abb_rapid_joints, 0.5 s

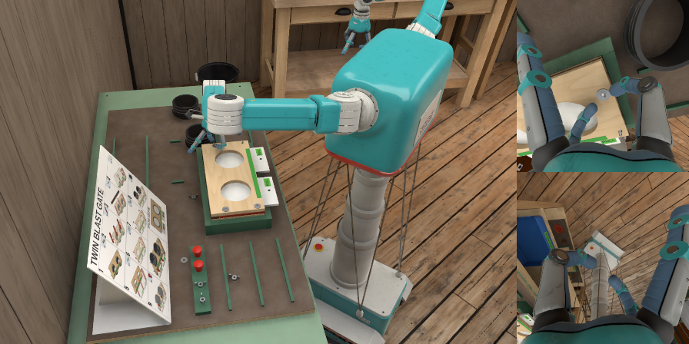R joints 26 107 -19 134 -74 82 51, 288 -399 213, 0 0 -100, -99 11 0, 27, tips 0 -20 111, 96 0 108, 0 21 111, -95 0 110. L joints 82 65 -91 101 -88 70 31, 466 296 90, 2 1 -100, 93 -37 1, 28, tips 0 21 111, 96 0 109, 0 -20 111, -96 0 109. Torso joints 483. Base. Camera -356 1322 1135, 40 -63 -67, -84 -55 2
T_ROB_R: MoveAbsJ [26.2,106.8,-19.3,134.0,-73.5,82.5,50.7], vmax, fine, tool0;
T_ROB_R: g_MoveTo 27.1;
T_ROB_R: Set_thumb [0.0,-20.0,111.3];
T_ROB_R: Set_index [95.8,0.0,108.4];
T_ROB_R: Set_middle [0.0,20.5,111.3];
T_ROB_R: Set_ring [-95.0,0.0,109.7];
T_ROB_L: MoveAbsJ [81.7,64.7,-91.4,101.4,-88.4,69.5,30.6], vmax, fine, tool0;
T_ROB_L: g_MoveTo 27.8;
T_ROB_L: Set_thumb [0.0,20.9,111.5];
T_ROB_L: Set_index [96.1,0.0,108.8];
T_ROB_L: Set_middle [0.0,-20.3,110.9];
T_ROB_L: Set_ring [-96.1,0.0,108.7];
Set_torso [483.4];
Set_base [0.0,0.0,0.0];

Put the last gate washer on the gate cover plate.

T_ROB_R: g_MoveTo 27.3;
T_ROB_R: Set_thumb [0.0,-20.7,111.2];
T_ROB_R: Set_index [95.7,0.0,108.5];
T_ROB_R: Set_middle [0.0,20.5,111.1];
T_ROB_R: Set_ring [-96.7,0.0,108.0];
T_ROB_L: MoveAbsJ [83.1,65.6,-90.5,101.9,-87.0,71.2,30.2], vmax, fine, tool0;
T_ROB_L: g_MoveTo 27.0;
T_ROB_L: Set_thumb [0.0,20.0,110.6];
T_ROB_L: Set_index [95.2,0.0,109.3];
T_ROB_L: Set_middle [0.0,-20.4,110.8];
T_ROB_L: Set_ring [-95.2,0.0,109.3];
